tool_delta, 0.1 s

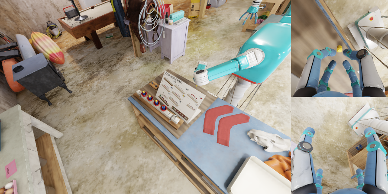R 940 613 1343, -2 100 0, -77 -1 -63, 126, tips 0 -73 123, 72 0 123, 0 72 123, -72 0 123. L 412 957 901, 0 100 0, 63 0 78, 26, tips 0 20 123, 20 0 123, 0 -20 123, -20 0 123. Base. Camera 1849, -11 78 62, 99 14 0

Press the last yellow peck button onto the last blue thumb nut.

R500500500t500500500i500500500m500500500r500500500 L500500522500500500501t500500500i500500500m500499499r500500500 B500500500
